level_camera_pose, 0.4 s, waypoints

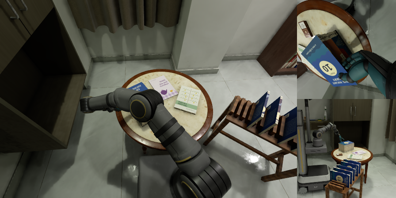R -117 626 456, 76 7 65, -5 100 -4, 22, tips 13 22 104, 19 57 105, 5 57 105. Base. Camera 1232, 0 80 60, 100 0 0
R471657364576507565495600496022t500500500i500500500m500500500 B500500500

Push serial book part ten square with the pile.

R472657365i501500501
